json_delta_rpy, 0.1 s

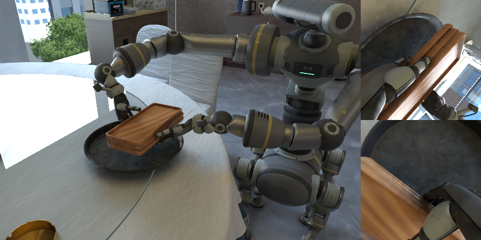R 646 -480 101, 7 96 -27, -1 -27 -96, 81, tips 13 -11 103, 17 82 106, 3 90 105, -10 90 102, -24 88 86. L 643 -385 131, 9 -91 41, -24 38 89, 41, tips 58 -74 73, 29 -122 79, 5 -132 82, -19 -125 78, -42 -104 68. Camera 1337 65 553, -78 -42 -46, -48 88 1

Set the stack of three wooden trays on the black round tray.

{"right": {"position": {"x": 1.9, "y": -9.7, "z": -1.7}}, "left": {"position": {"x": 2.5, "y": -10.5, "z": -1.5}, "little": {"little_x": 0.5, "little_y": -0.4, "little_z": -1.0}}}
